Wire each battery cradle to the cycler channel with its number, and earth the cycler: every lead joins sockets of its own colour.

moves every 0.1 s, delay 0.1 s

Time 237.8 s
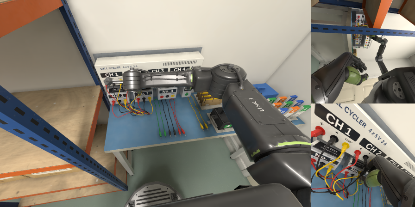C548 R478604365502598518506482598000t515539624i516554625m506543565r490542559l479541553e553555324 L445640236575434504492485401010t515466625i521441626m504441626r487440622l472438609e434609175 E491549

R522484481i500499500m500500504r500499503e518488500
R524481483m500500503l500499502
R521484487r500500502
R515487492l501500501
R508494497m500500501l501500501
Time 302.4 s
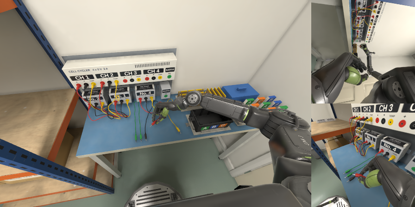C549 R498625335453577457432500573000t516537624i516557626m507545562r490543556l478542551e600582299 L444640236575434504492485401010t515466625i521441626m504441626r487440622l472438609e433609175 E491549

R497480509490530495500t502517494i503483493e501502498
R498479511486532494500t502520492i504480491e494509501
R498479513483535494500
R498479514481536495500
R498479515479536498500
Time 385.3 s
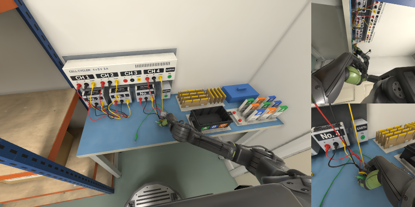C548 R506646345440577524547509588010t515529625i515565626m506544576r490541566l478540558e592610279 L444640236575434504492485401010t515466625i521441626m504441626r487440622l472438609e433609175 E491549

R501494500
R504488499i499499499
R507485498t501502499i500497499
R506493498t500502500
R504503499i500498500
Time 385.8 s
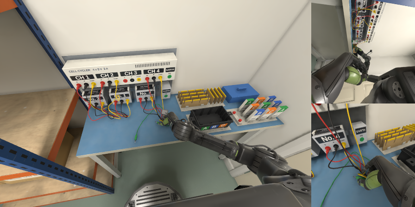C549 R507642344441577524547509588009t515530625i515564625m506544575r490540566l479539559e594609279 L444640236575434504492485401010t515466625i521441626m504441626r487440622l472438609e433609175 E491549

R501506500
hold
hold
hold
hold
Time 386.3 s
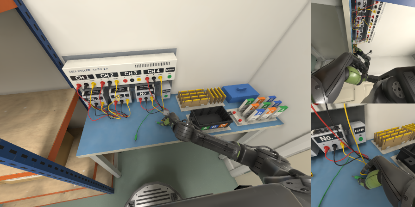C549 R508643343441577524547509588007t515531625i515563625m506544575r490540566l479539559e594609278 L444640236575434504492485401010t515466625i521441626m504441626r487440622l472438609e433609175 E491549

hold
R500500501
hold
hold
R500499501
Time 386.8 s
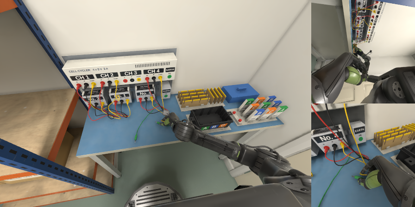C549 R508643344441577524547509588007t515531625i515562625m506544575r490540566l479539559e594609278 L444640236575434504492485401010t515466625i521441626m504441626r487440622l472438609e433609175 E491549

R498499501501500500500
R493500502502498500500
R490503502502497500500e495502504
R493507502e496501502
R498510501e498502499
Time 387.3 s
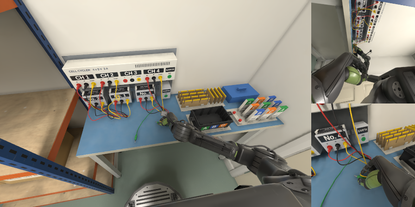C548 R506643344440576524545508589007t515531625i515562625m506544575r490540566l479539559e593609279 L444640236575434504492485401010t515466625i521441626m504441626r487440622l472438609e433609175 E491549

R500511500
R500508500
hold
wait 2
R500501500
R500500500t500506500i500496501
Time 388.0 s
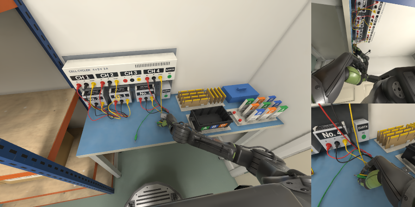C548 R505647345440576525545507589006t515531625i515562625m506544575r490540566l479539559e592610278 L444640236575434504492485401010t515466625i521441626m504441626r487440622l472438609e433609175 E491549

Ri500496500
R500500500t500506500i501494500
Rt500500499i501492499
Rt500502499i501495499
Rt501511497i502490497m500500498r500500499
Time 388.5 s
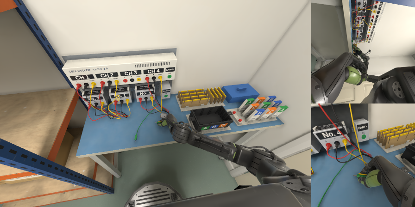C549 R505647344440576524545507589001t515535625i516558627m506544575r490540566l479539559e592610278 L444640236575434504492485401010t515466625i521441626m504441626r487440622l472438609e433609175 E491549

Rt502519494i503484493m500500497r500500497l500500498
Rt502524492i503479491m500500497l501500497
Rt502523491i503479491m500500497r500500497
Rm500500497r500500497l501501497
Rt503511496i494494497m500500497r500500497
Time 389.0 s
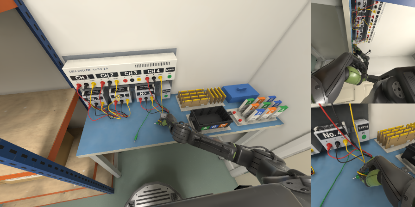C548 R505646344439576524545507589000t513544623i524549624m506544571r490540563l479539557e592610278 L444640236575434504492485401010t515466625i521441626m504441626r487440622l472438609e433609175 E491549

Rt503503499i494499499m500500497r500500497l500500498
Rt504501500i496500500m500500497r500501498l500501499
Rm500500499
R502505500t504501500i499501500m500500501r500501500l500500501
R500502500t504495501i499506501m500500504r500500502
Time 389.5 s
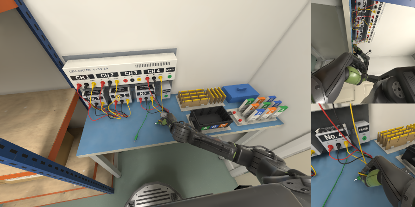C548 R505645345439575525545507589000t511543623i518549624m506544567r490541560l479540554e593610278 L444640236575434504492485401010t515466625i521441626m504441626r487440622l472438609e433609175 E491549

R499499500t503489502i498512502m500500506r500499505l500500502
R499498500t503488502i498513502m500500506l500500502
Rt501491501i498511501m500500503r500500504
Ri499505500m500500501l500500502
Ri499501500
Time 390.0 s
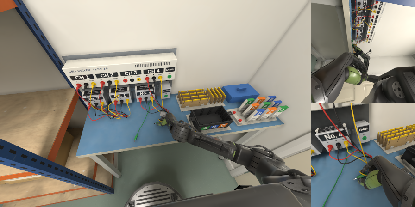C549 R504644344440576524545507589008t515531625i516564625m506544574r491540565l479540557e592610279 L444640236575434504492485401010t515466625i521441626m504441626r487440622l472438609e433609175 E491549

Rl500500502
hold
hold
R503494500500498500500l500499501
R506487498500494500500
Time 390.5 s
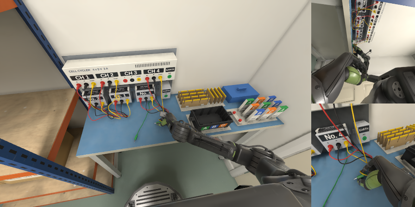C549 R505644344440576524545507589009t515530625i515564625m506544574r491541566l478540559e592610279 L444640236575434504492485401010t515466625i521441626m504441626r487440622l472438609e433609175 E491549

R510476495500486500500
R512468491500478500500
R508466487500474500500e536456509
R501471484499474500500
R496480486499481500500
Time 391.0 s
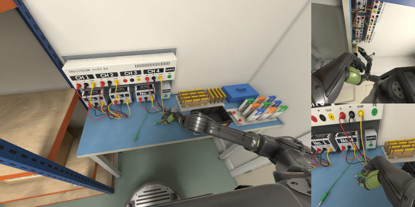C549 R508630339436576503513507599009t515530625i515564625m506544574r491541566l478539560e605596281 L444640236575434504492485401010t515466625i521441626m504441626r487440622l472438609e433609175 E491549

R495489490500489500500
R496495494
hold
hold
hold
R496503503500498497500t500504499i501496499
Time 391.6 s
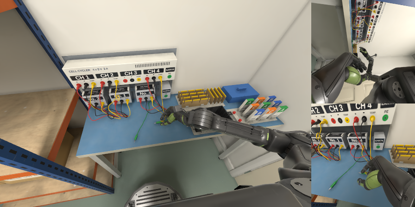C549 R507626334436577494499507600009t515530625i515564625m506544574r491541566l478539560e609589283 L444640236575434504492485401010t515466625i521441626m504441626r487440622l472438609e433609175 E491549

R491508506500496492500t500509498i501492498m500500498r500500498l501500498
R486514511501492484500t500503499i500497499m499500500r499500500l501500500
R484520515502489478500t500506499i500495499m500500499r500500498l500500499
R486522518503487475500t499496501i499504501m500500501r500500501l500500501
R490522518504487475500
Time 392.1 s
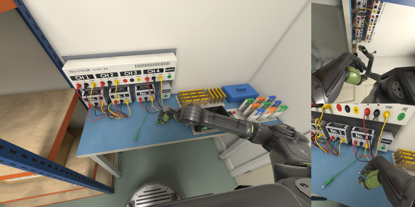C549 R502632338454588489489507599000t515535623i516558624m506544573r490541565l479539559e600591292 L444640236575434504492485401010t515466625i521441626m504441626r487440622l472438609e433609175 E491549

R496517515503491482500t500495501m500500501
R500512511502495491500e488497511
R501506506501498497500
R501501502501500499500
hold
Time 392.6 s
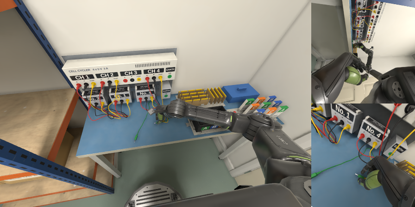C549 R501641345481597488477507597006t515532624i515561625m506544574r490541566l479539560e590590301 L444640235575434504492485401010t515466625i521441626m504441626r487440622l472438609e433609175 E491549

hold
hold
hold
R501504503500503500500t500498500i500503500
R502508505500506500500
R501511504
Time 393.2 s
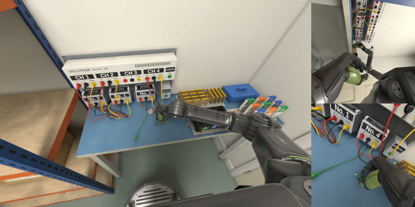C549 R501641345481598489479507597007t515531624i515562625m506544574r490541566l479539560e589591301 L444640235575434504492485401010t515466625i521441626m504441626r487440622l472438609e433609175 E491549

R500511502
R500510500
R500507500
R501504500
hold
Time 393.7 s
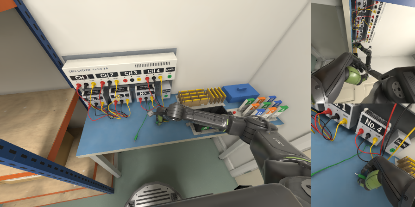C549 R502647346481598490482507598009t515530624i516564625m506544574r490541566l479539560e588593300 L444640235575434504492485401010t515466625i521441626m504441626r487440622l472438609e433609175 E491549

Ri499501501
hold
hold
R501501500i499502501
Rt500505500i500496500
R501500500i500495500
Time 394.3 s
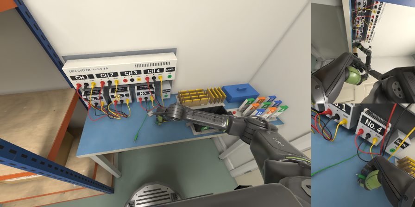C549 R502647346480598490482506598009t515530624i515563625m506544574r490541566l479539560e588594300 L444640236575434504492485401010t515466625i521441626m504441626r487440622l472438609e433609175 E491549

Ri501494500
Rt500504500i501494500
Rt500504500i501494500
Rt500503499i501495498
Rt501512496i502486495m500500498r500500498l500500498
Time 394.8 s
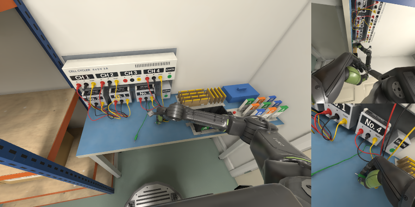C549 R502646346481598490482506598001t515535625i516558626m506544574r490541566l479539560e588593300 L444640235575434504492485401010t515466625i521441626m504441626r487440622l472438609e433609175 E491549

Rt502520493i504479491m500500497r500500497
Ri503480493m500500497l501500497
R500500500t501513497i502487496m500500497r500500497
Rt501510497i502489496m500500497r500500497l501501497
Rt501513496i502487495m500500497
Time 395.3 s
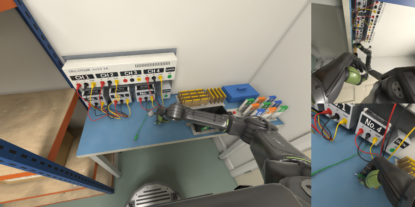C549 R502647346481598490482507598000t515536624i516556626m506544571r490541563l479539557e588593300 L444640235575434504492485401010t515466625i521441626m504441626r487440622l472438609e433609175 E491549

Rt502515495i503484494m500500497r500500497l500500498
R499500499t501511496i502488496m500500497l500500498
R495498496500499500500t501513496i502486496m500500497r500501497l500500498
R490497491500497500500t501515495i502484494m500500497l500501498
R484497484500494500500t501511497i502488496m500500497r499501498
